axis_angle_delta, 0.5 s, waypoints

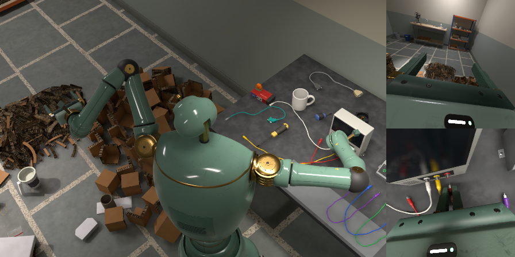R 473 -537 848, 43 -27 -86, -53 -85 0, 9. L 122 647 1280, 54 84 -7, 84 -55 -4, 110. Base. Camera -729 -370 2421, 57 28 -77, 32 -94 -11

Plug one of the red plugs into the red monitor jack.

right position: 1.3 -0.6 0.0; gripper: 0.0
left position: 0.1 0.1 0.1; rotation: 1.00 -0.09 0.03 0.1
base: 0.0 0.0 0.0
